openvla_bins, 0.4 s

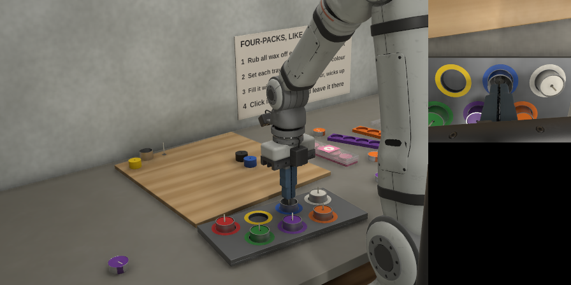R 161 108 1049, 6 94 34, 85 -23 48, 2. Base. Camera 529, -6 -94 -35

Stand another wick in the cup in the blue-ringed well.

128 130 129 128 128 128 10 128 128 128
